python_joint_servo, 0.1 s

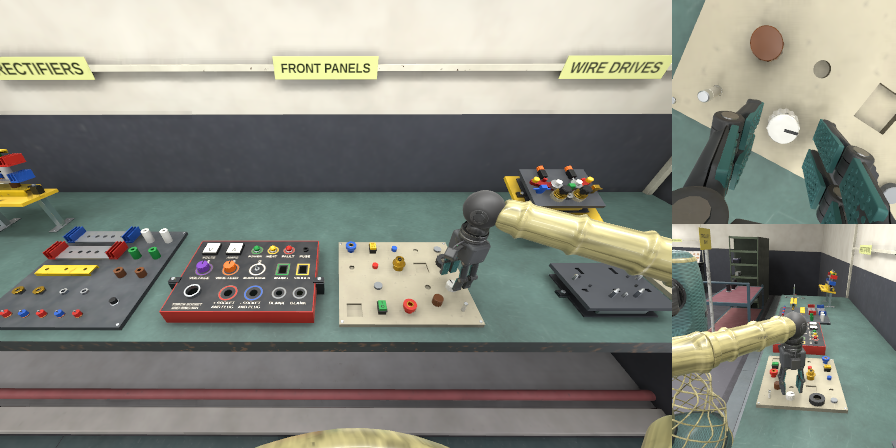R joints 91 84 85 125 -92 -87 -53, 538 -453 866, 0 0 -100, 100 6 0, 48. Torso joints 576. Base. Head -12 38. Camera 123 -19 1439, 77 -16 -61, -21 -98 0
arm.servo_j([1.587, 1.471, 1.482, 2.177, -1.609, -1.516, -0.923])
arm.gripper.move(0.048)
torso.move(0.576)
base.move(0.000, 0.000, 0.000)
head.move(-0.209, 0.668)

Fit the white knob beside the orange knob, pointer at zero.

arm.servo_j([1.574, 1.469, 1.462, 2.175, -1.630, -1.488, -0.921])
head.move(-0.208, 0.668)
